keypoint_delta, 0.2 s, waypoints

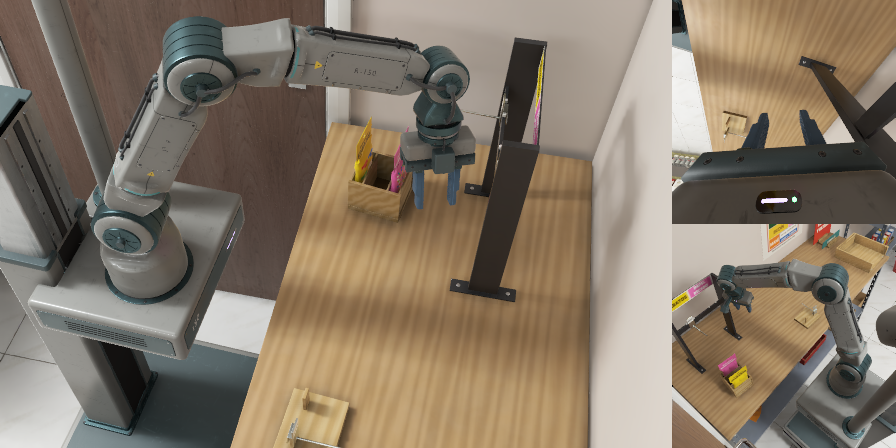R 164 986 834, 4 97 -25, 99 0 16, 44. Base. Camera 1256, 0 78 62, 100 0 0

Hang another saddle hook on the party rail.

R485519462479500516489501485 B500500500
